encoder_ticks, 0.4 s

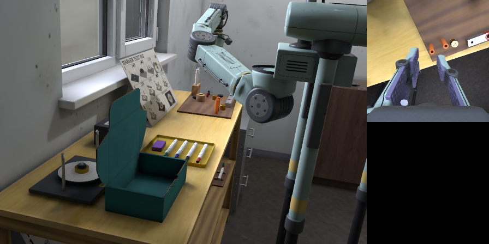R joints 32 109 80 59 -101 -108 -73, 504 -552 229, 0 0 -100, -36 -93 0, 32. Torso joints 617. Base. Camera 228 1126 521, 22 -92 -32, -97 -25 7
2415,3285,2957,2714,898,818,1218,32,617,0,0,2048

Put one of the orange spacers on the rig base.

2377,3215,2983,2865,916,896,1123,32,617,0,0,2048
